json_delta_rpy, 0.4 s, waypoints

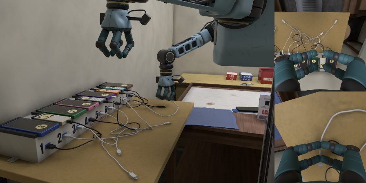R 351 -300 871, -3 1 -100, 21 98 0, 0, tips 19 -4 110, 19 7 110, -19 6 108, -19 -6 108. L 373 195 1128, 7 0 -100, -1 100 0, 12, tips 19 15 109, 19 -14 109, -19 -14 109, -19 14 109. Base. Camera 79 779 1199, 36 -90 -24, -93 -37 -1

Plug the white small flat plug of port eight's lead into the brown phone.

{"right": {"position": {"x": 2.0, "y": -0.1, "z": 7.4}, "thumb": {"thumb_x": 0.0, "thumb_y": 8.0, "thumb_z": -6.1}, "index": {"index_x": 0.0, "index_y": -11.1, "index_z": -9.0}, "middle": {"middle_x": 0.0, "middle_y": -8.0, "middle_z": -6.0}, "ring": {"ring_x": 0.0, "ring_y": 8.0, "ring_z": -6.0}}, "left": {"position": {"x": -0.1, "y": -0.2, "z": -0.1}, "thumb": {"thumb_x": 0.0, "thumb_y": 0.0, "thumb_z": 0.4}, "index": {"index_x": 0.0, "index_y": -0.3, "index_z": 0.2}, "middle": {"middle_x": 0.0, "middle_y": -0.2, "middle_z": 0.4}, "ring": {"ring_x": 0.0, "ring_y": 0.2, "ring_z": 0.4}}}
